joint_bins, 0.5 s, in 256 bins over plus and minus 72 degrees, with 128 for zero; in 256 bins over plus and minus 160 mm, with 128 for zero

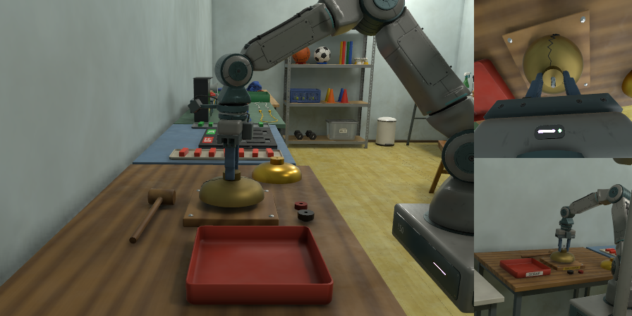R joints 31 32 40 95 -23 61 -155, 585 -25 95, 1 0 -100, -15 -99 0, 40. Torso joints 396. Camera 572 872 338, 0 -97 -23, -100 0 0

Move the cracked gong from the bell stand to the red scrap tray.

130 122 131 120 133 141 124 69 128
